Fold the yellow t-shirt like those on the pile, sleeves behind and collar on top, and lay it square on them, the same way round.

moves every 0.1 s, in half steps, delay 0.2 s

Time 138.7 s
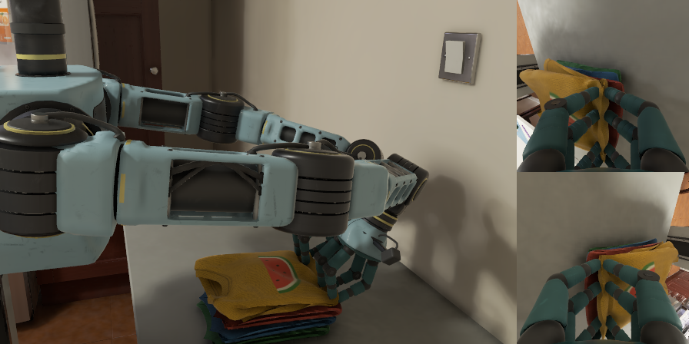C518 R533605426452587489416451475000t519491628i519508628m481510629r481492628e514541373 L526604454453587485584549522004t519509628i519489629m481490629r481508628e480543488

hold
Lr500474484
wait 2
R499498499500500497500 L497502500501500499500
R500496500 L500498500
R500494500 L500496500501500496500
R500492500500500497500 L500494500
R500492500501500496500 L501494501501500496500
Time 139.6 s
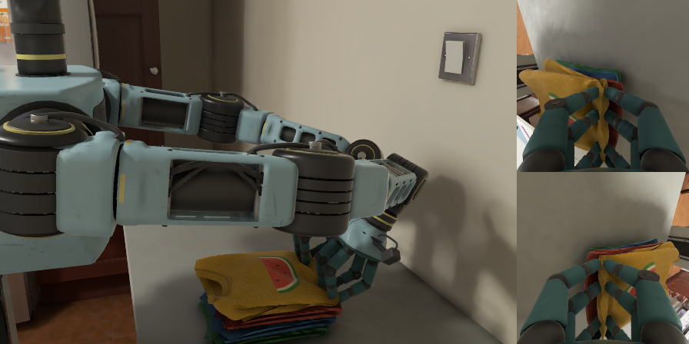C518 R534605426453588489416452475000t519491628i519508628m481510629r481492628e514540373 L526604454454587485585548522004t519509628i519489629m481490629r481508628e480543488

R500492500
R501494499t500513494i500479489m500476487r500522488 L500494500500500497500t500486494i500525486m500526485r500478487
R500496500501502499500t500511495i500483491m500480489r500518490 L499494501500500497500t500488495i500522488m500523487r500480489
R500496500t500509496i500485493m500482491r500515492 Lt500490496i500520490m500520490r500483492
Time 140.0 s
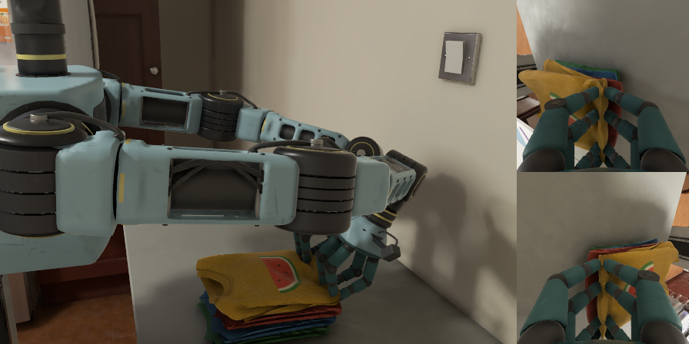C518 R534603426455588490415453475000t519491628i519508628m481510629r481492628e514539372 L527604454456588486586547522004t519509628i519489629m481490629r481508628e480542489

R500496500500500497500t500503500i500495498m500492497r500506498 L499496501t500497499i500510496m500510496r500493497
R500494500t500493502i500507502m500505501r500493502 L500496500501500499500t500507502i500497501m500496501r500506502
R500494500501500496500i500508503m500506502 L500496500501500496500t500507503i500496502m500495502r500507503
Rt500487502i500515503m500513502r500486502 L500496500t500513503i500489502m500488502r500514503
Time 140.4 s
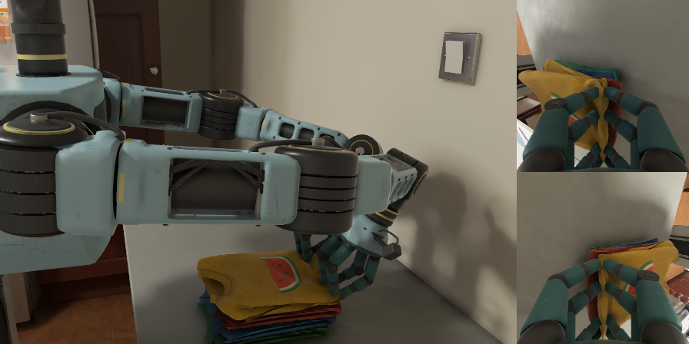C518 R534603427455589490415454475002t519490629i519508629m481510630r481491629e514539371 L527603454456589485586546522005t519510629i519488630m481489630r481509628e480542490

R500496500t500494501i500508501m500508501r500492501 L499494501t499507501i500491501m500492501r500510502
R503496500501500496500t500493501i500508501m500508501r500492501 L501494501501500496500t500507500i500490500m500492500r500509500
R509494502502500491500t500499500i500502500m500502500r500498500 L507496501502500491500t500500499i500499500m500499500r500501500
R511494502504500487500t500496500i500505500m500504500r500496500 L511496502504500487500t500503500i500496500m500496500r500503500
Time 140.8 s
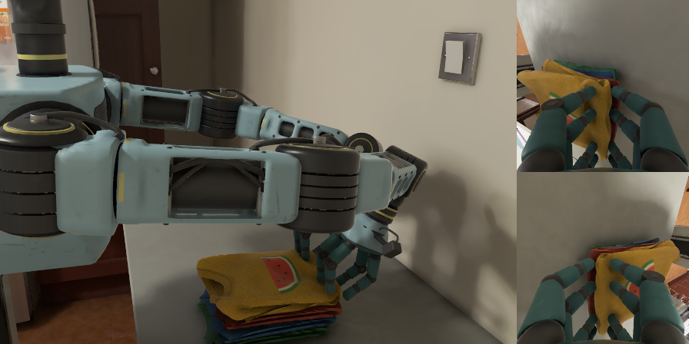C518 R535602427457590491414456475023t519480631i519519631m481519631r481481631e514538371 L527602454458590486587544522023t519520632i519481631m481481631r481519631e480541490

R513494504505500486500t500499500i500501500m500501500r500499500 L513494504505498486500t500501500i500499500m500498500r500501500
R511494502503500484500t500496500i500505500m500504500r500495500 L512492505503498484500t500504500i500496500m500495500r500504500
R510492504503500484500i500503500 L510492504503500484500
R509490502505500486500r500497500 L509490502503500484500
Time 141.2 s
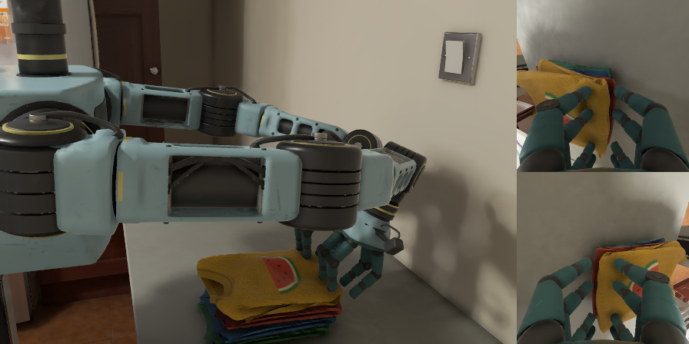C518 R537602427462592492411461475030t519477631i519523631m481523631r481477631e515537369 L530602455463592487589539523030t519523631i519477631m481477631r481523631e480540492

R507488501505500486500 L506488503505500486500
R504486501504500487500 L504486501504500487500
R503482500504502487500 L503482500502500489500
R503480500504502490500 L501480501502500489500
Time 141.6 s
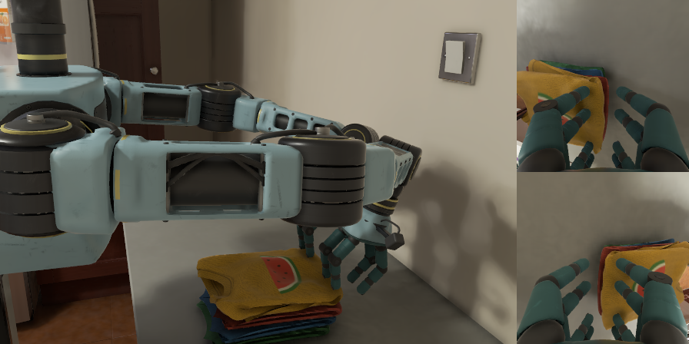C518 R539600428470595494408470474035t519474631i519526631m481525631r481474631e515535367 L532600455472595489592530524035t519526631i519474631m481474631r481525631e479538495

R500478500504500490500t500499500i500501500m500501500r500499500 L501478501502498489500t500501500i500499500r500501500
R499478499504500490500 L499478501504500490500
R498476496502500491500 L496478504504500493500m500499500
R500478492501500493500t500499500i500501500m500502500r500499500 L493478507504500493500t500501500i500499500r500501500
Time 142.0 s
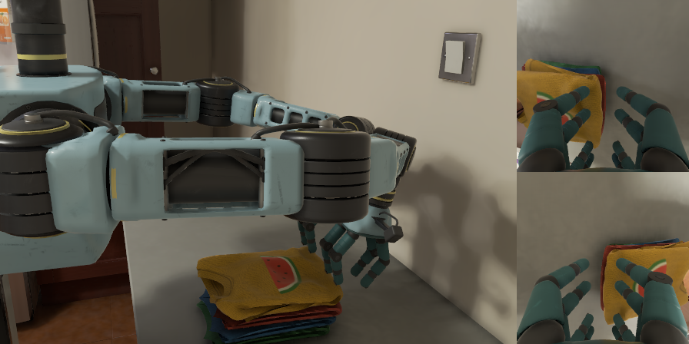C518 R540598428477597496406477474036t519474631i519526631m481526631r481474631e516532364 L533598456478597491594523525036t519526631i519474631m481474631r481526631e478536498

R499478489500500492500m500501500 L489476512503500494500
R498476485500500492500t500498500i500502500m500502500r500498500 L487476518503500494500t500502500i500498500m500498500r500502500
R495474479500500492500t500499500i500501500m500501500r500499500e500478476 L484474521504500493500t500501500i500499500m500499500r500501500
R494472473500500492500t500498500i500502500m500502500r500498500e500476473 L482472524504500493500t500502500i500498500m500498500r500503500e482478529
